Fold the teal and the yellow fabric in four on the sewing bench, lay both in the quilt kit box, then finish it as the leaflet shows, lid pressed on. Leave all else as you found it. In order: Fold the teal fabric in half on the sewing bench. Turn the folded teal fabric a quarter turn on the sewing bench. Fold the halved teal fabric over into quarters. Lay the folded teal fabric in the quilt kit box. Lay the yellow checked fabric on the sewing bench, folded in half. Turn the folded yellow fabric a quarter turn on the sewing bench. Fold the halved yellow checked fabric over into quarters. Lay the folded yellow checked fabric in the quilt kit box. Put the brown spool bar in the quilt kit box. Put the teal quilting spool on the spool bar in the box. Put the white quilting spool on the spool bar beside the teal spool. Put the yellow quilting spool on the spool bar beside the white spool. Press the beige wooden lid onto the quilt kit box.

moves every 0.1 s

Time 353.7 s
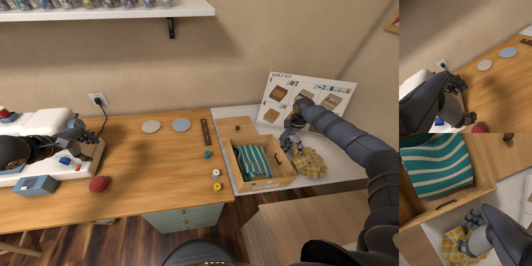C548 R611645350545567440460575553036t515522624i521572625m504573625r488573622l472575609e616582291 L406609326512598515514514402055t515488624i521419625m504418625r487418622l472416610e362559225 E492548

Rt500499500
R501500499
R501501500501501500500t500499500i500501500m500501500r500501500l500501500
R504504499505506503500
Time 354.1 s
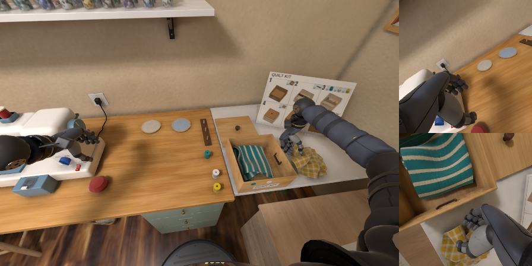C548 R611645350543568441460573555037t515521624i521573625m504573625r488574622l472575609e616582291 L406609326512598516514514402055t515488624i521419625m504418625r487418622l472416610e362559225 E492548

R508507496510511506500t500497500i500503500m500503500r500502500l500503500
R511509494512513507500m500502500
R512510493513513507500t500497500i500503500m500502500r500502500l500502500
R510512494511511506500
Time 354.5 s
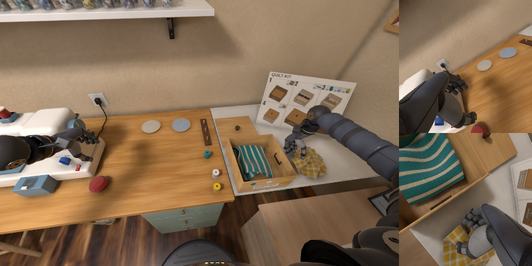C548 R615650348526581447465559573043t515518624i521576625m504576625r488576622l472578609e623580282 L406609326512598516514514402055t515488624i521419625m504418625r487418622l472416610e362559225 E492548

R508513494509509505500i500501500m500501500
R505516493505506503500
R504517492
R503512495
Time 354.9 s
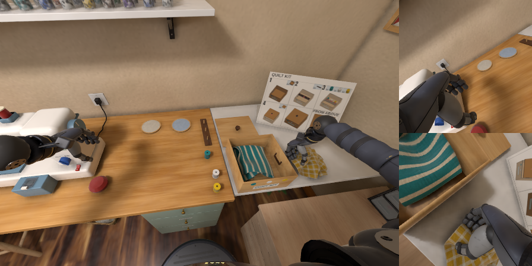C548 R617657345519585451468553579044t515517624i521576625m504576625r488576622l472578609e627580276 L406609326512598516514514402055t515488624i521419625m504418625r487418622l472416610e362559225 E492548

hold
hold
Rt500504500i500496500m500496500r500495500l500497500
Rt500505500i500495500m500495500r500494500l500496500
Ri500495500m500495500r500494500l500496500
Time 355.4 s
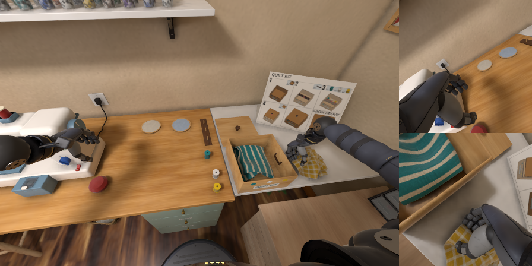C548 R617657345519585451468553579038t515520624i521573625m504573625r488572622l472576609e627580275 L406609326512598516514514402055t515488624i521419625m504418625r487418622l472416610e362559225 E492548

Rt500504500i500495500m500495500r500494500l500495500
Rt500503500i500495500m500495500r500494500l500495500
Rt500503500i500495500m500495500r500494500l501495500
Rt500503500i500495500m500495500r500494500l501495500
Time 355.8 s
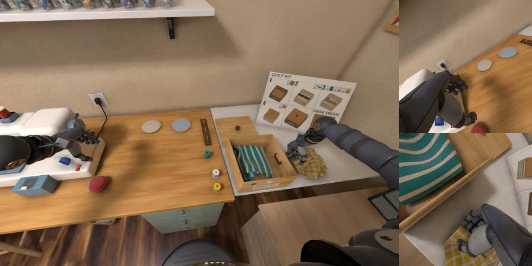C548 R617657345519585451468553579028t515524624i521567625m504567625r488565622l472570609e627580275 L406609326512598516514514402055t515488624i521419625m504418625r487418622l472416610e362559225 E492548

Rt500504500i500495500m500495500r500494500l500495500
Rt500504500i500495500m500495500r500494500l500495500
Rt500504500i500495500m500495500r500494500l500495500
Rt500504500i500495500m500495500r500494499l500494500
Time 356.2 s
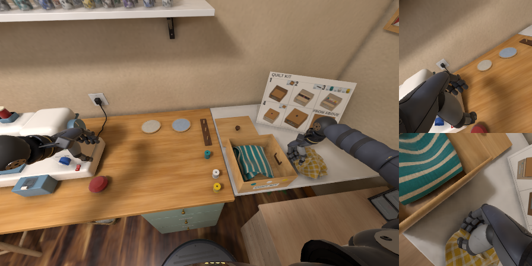C548 R617657345519585451468553579018t515528624i521561625m504561625r488558622l472564609e627580275 L406609326512598516514514402055t515488624i521419625m504418625r487418622l472416610e362559225 E492548

Rt500504500i500495500m500495500r500494499l500494500
Rt500504500i500495500m500495500r500494500l500494500
Rt500504500i500495500m500495500l500494500
Rt500505500i500494500m500495500r500495500l500494500
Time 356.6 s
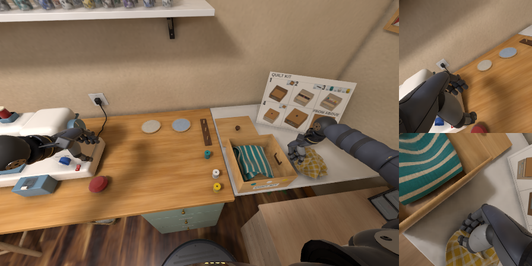C548 R617657345519585451468553579007t515533624i521555626m504555625r487551622l472556610e627580275 L406609326512598516514514402055t515488624i521419625m504418625r487418622l472416610e362559225 E492548

Rt500505500i500494500m500495500l500494500
Rt500505500i500494499m500494500l501495500
Rt500506500i500494498m500494499
Rt500505500
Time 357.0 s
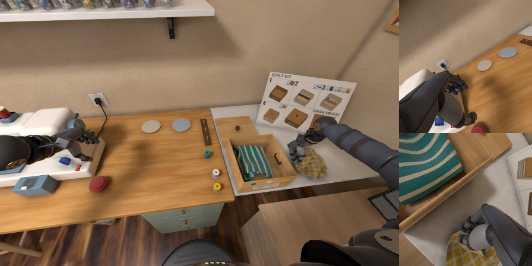C548 R617657345519585451468553579001t515535625i521551626m504551627r487547622l472550610e627580275 L406609326512598516514514402055t515488624i521419625m504418625r487418622l472416610e362559225 E492548

Rt501516495i499491497m501495497
Rt503529488i498484493m501491495
Rt504538481i497479490m502488493
hold
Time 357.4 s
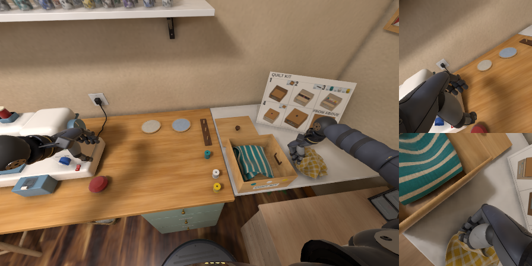C548 R617657345519585451468553579000t514538625i520550626m502548625r488547622l473549610e627580275 L406609326512598516514514402055t515488624i521419625m504418625r487418622l472416610e362559225 E492548

Rt505536482
Rm503490495
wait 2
R501487500504504501500
R502474500507509502500
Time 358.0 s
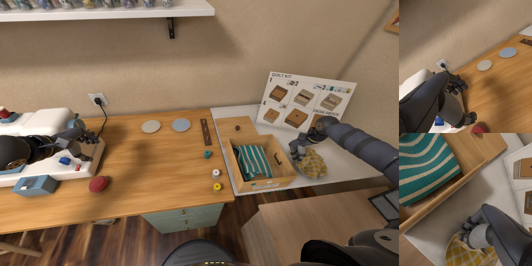C548 R618654345517587453471550582000t515538625i521550626m503548626r488547622l473549610e628579274 L406609326512598515514514402055t515488624i521419625m504418625r487418622l472416610e362559225 E492548

R503465501509512503500
R503463501510513503500
R504459503511513503500
R503457503511513503500
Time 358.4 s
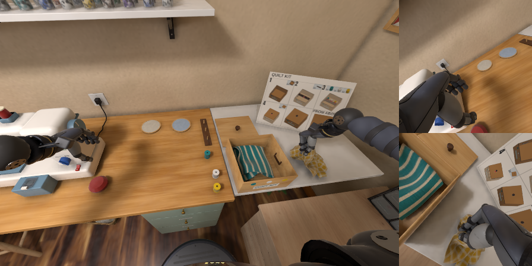C548 R618637346505593465485535592000t515538625i521550626m503548626r488547622l473549610e634567266 L406609326512598516514514402055t515488624i521419625m504418625r487418622l472416610e362559225 E492548

R502455504512514503500
R502455504512514503500
R502455504512513503500
R502455504512513503500
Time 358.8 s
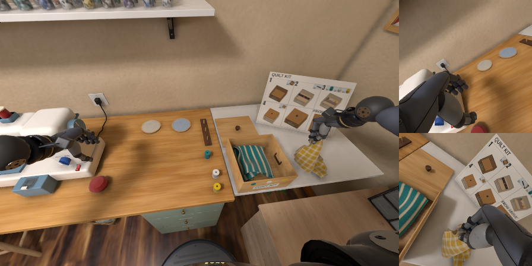C548 R619619349496598482503518598000t515538625i521550626m503548626r488547622l473549610e637553258 L406609326512598516514514402055t515488624i521419625m504418625r487418622l472416610e362559225 E492548

R502455504512513503500
R502456504512513503500e500476483
R501460503510512503500e500483484
R501467503509510502500
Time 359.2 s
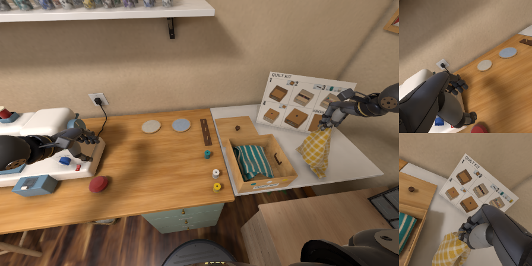C548 R619603351491600498519504598000t515538625i521550626m503547626r488547622l473549610e638542250 L406609326512598516514514402055t515488624i521419625m504418625r487418622l472416610e362559225 E492548

R501481502505506501500
hold
hold
hold
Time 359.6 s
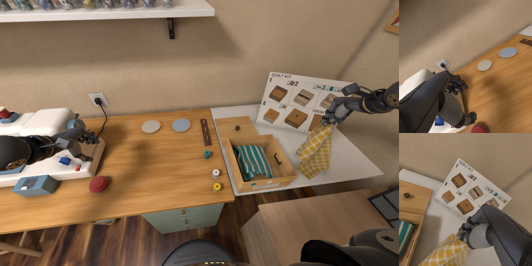C548 R619598351490599503524500597000t515538625i521550626m503547626r488547622l473549610e637540248 L406609326512598516514514402055t515488624i521419625m504418625r487418622l472416610e362559225 E492548

hold
R500500499
hold
R500497500501500500500
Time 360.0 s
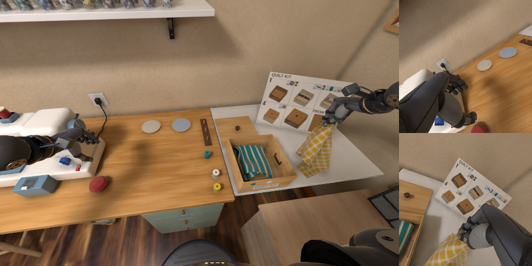C548 R619598351490599503524500597000t515538625i521550626m503547626r488547622l473549610e637540248 L406609326512598516514514402055t515488624i521419625m504418625r487418622l472416610e362559225 E492548

R498484501504502501500
R495469503507504501500
R493456504509506502500
R493450504510507502500
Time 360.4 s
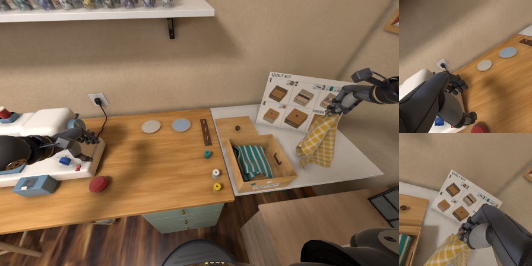C548 R617584353488598514531490595000t515538625i521550626m503547626r488547622l473549610e637537246 L406609326512598516514514402055t515488624i521419625m504418625r487418622l472416610e362559225 E492548

R492448504511507502500
R492448505512507502500
R492448505512507503500
R493448505511508503500
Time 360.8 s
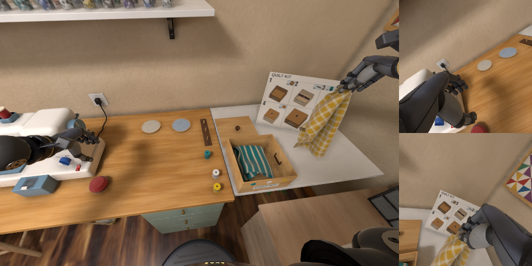C548 R614564356487595530540477589000t515538625i521550626m503547626r488547622l473549610e637536243 L406609326512598516514514402055t515488624i521419625m504418625r487418622l472416610e362559225 E492548

R491448505511508502500
R489450505512507502500
R485459504511506502500
R483468504510506502500e500514522
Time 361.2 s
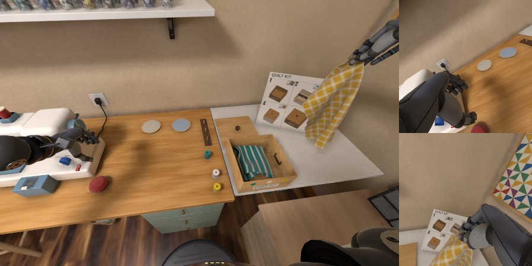C548 R609542358488587548551464578000t515538625i521550626m503547626r488547622l473549610e637540249 L406609326512598516514514402055t515488624i521419625m504418625r487418622l472416610e362559225 E492548

R482473503509506502500e498495512
R473474503506503505500e493466502
R461472504504498507500
R450479504503495508500
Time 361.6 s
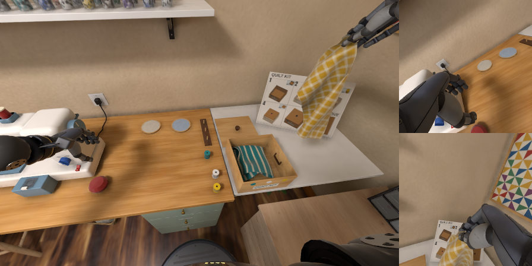C548 R598532360485582555556461574000t515538625i521550626m503547626r488547622l473549610e634530252 L406609326512598516514514402055t515488624i521419625m504418625r487418622l472416610e362559225 E492548

R447488504502495508500
R448494504501496508500
R449496504501496508500
R449496503502496507500
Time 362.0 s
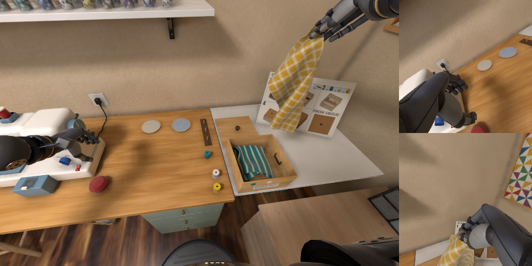C548 R576528362473579555555466576000t515538625i521550626m503547626r488547622l473549610e627513255 L406609326512598516514514402055t515488624i521419625m504418625r487418622l472416610e362559225 E492548

R448496502502496507500 L500500500500500499500t500499500m500501500
R447496502502496508500 L501499503501498494500
R448497503501496508500 L503497506502497487500t500498500m501500500r500501500l500501500
R449497503501496507500 L504497507503496484500t500499500i500501500m500501500
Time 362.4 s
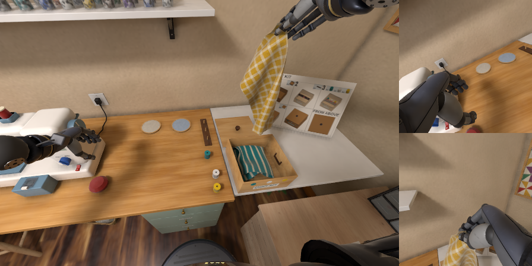C548 R553527363461574555554470578000t515538625i521550626m503547626r488547622l473549610e617502262 L407608328520596517517514402053t515487624i521419625m504419625r487418622l472416610e362558225 E492548

R448497503502496507500 L504497507503495483500m500500501
R448498503502496507500e476486523 L504497507503496483500t500495500i500503500m500501500
R448500504502495508500e481498532 L504497508504496483500t500499500i499500500r500501500l500501500
R449503505501495507500e483507539 L505498508503496484500t500495500i500502500m500502499
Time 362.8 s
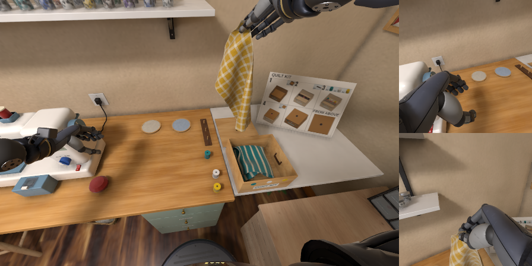C548 R530526364451568554552474581000t515538625i521550626m503547626r488547622l473549610e607496272 L410607331542587524527513405049t515485624i521421625m504420625r487419622l472418610e362558224 E492548

R450505506500496506500e481511543 L506498508503495484500t500501500i500501500m499500500r500502500l500501500
R449508506499495504500e478513544 L506498508503496483500m500501500
R449511506498494501500e474514543 L505498507503496483500t500501500i500501500m500502500l500501500
R449514506498494500500e470513539 L504498507503496483500t500496500i500502500m500501500
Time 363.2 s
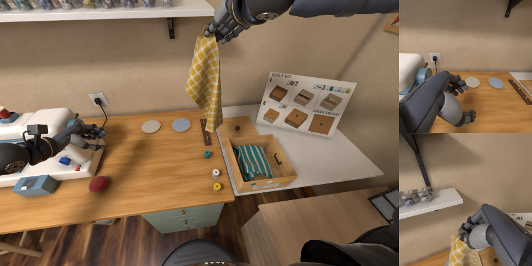C548 R505530366443567548547478586000t515538625i521550626m503547626r488547622l473549610e597500290 L413605335562572531536509407048t515485624i521422625m504421625r487421622l472419610e362559224 E492548

R450516507498494500500e471524543 L505498507503496484500t500499500m500502500r500501500
R460514505498495500500e479547550 L504499506503496487500t500496500i500502500m500501500l500501500
R480509504e490553542 L504499505502497490500t500501500i499500500m500501500
R496503503e497535522 L504499504501498492500i500499500
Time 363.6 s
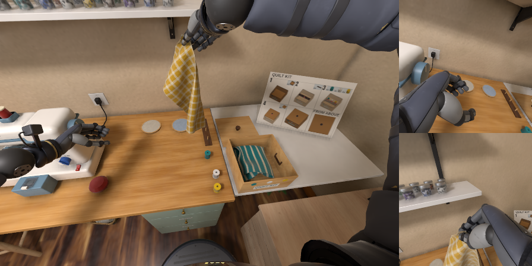C548 R492535368441568543542480588000t515538625i521550626m503548626r488547622l473549610e588516308 L415604337573558537542505409044t515482624i521424625m504423625r487422622l472420610e363561224 E492548

L504498503501498492500i500499500
L502498500501499494500
L500499500
hold
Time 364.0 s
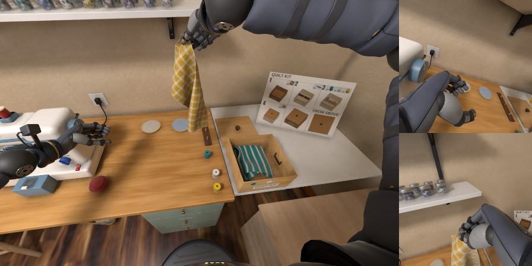C548 R491534368441568544542480588000t515538625i521550626m503548626r488547622l473549610e588519311 L416603339576553538544503410045t515483624i521423625m504423625r487422622l472420610e363561225 E492548

hold
hold
hold
hold
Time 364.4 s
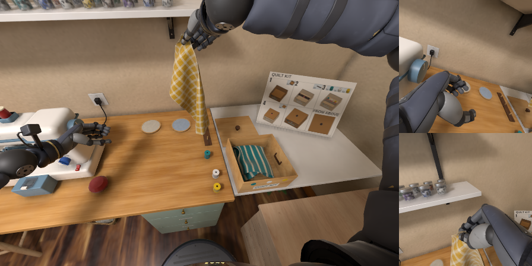C548 R491534368441568544542480588000t515538625i521550626m503548626r488547622l473549610e588519310 L416603339576553538543503410045t515483624i521423625m504423625r487422622l472420610e362561225 E492548

R500500499
R500500499
hold
hold
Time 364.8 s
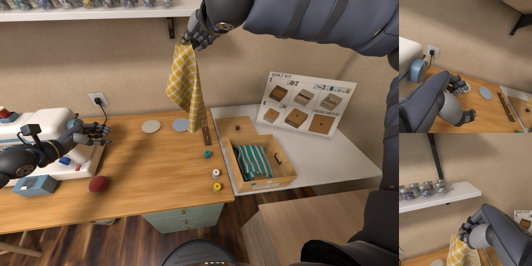C548 R491534368441568544542480588000t515538625i521550626m503548626r488547622l473549610e588519310 L416603339576553538543503410045t515483624i521423625m504423625r487422622l472420610e362561225 E492548

hold
hold
hold
hold
